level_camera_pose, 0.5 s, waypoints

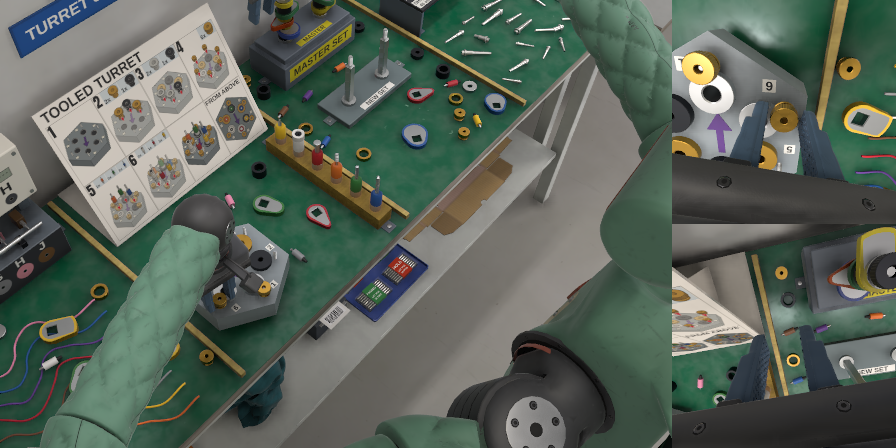R -124 967 1175, -14 98 11, 64 0 77, 29. L -173 1115 642, 0 100 0, -77 0 -64, 29. Base. Camera 1198, 1 82 58, 100 -2 0
R469742544486598511564500577029 L457779410500600500423500436029 B500500500

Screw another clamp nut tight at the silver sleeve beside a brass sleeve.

L457779410500600500523500403029
